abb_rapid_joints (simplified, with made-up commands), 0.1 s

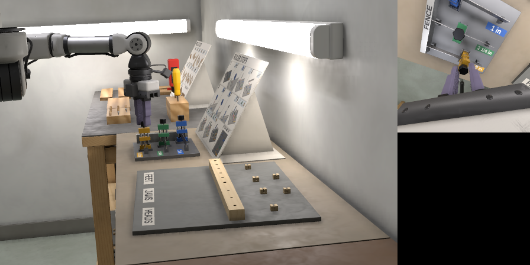R joints -102 97 88 113 83 89 -47, 561 320 100, 0 1 -100, 58 -81 -1, 22. Torso joints 621. Base. Camera 511 -1314 404, 12 97 -21, 99 -14 -5
MoveAbsJ [-101.7,97.3,88.5,113.3,83.0,88.6,-47.1], v10, fine, tool0;
g_MoveTo 22.1;
Set_torso [621.0];
Set_base [0.0,0.0,0.0];

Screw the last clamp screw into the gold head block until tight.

MoveAbsJ [-101.7,98.9,89.5,113.2,81.8,87.2,-74.9], v80, fine, tool0;
Set_base [0.1,0.0,0.0];
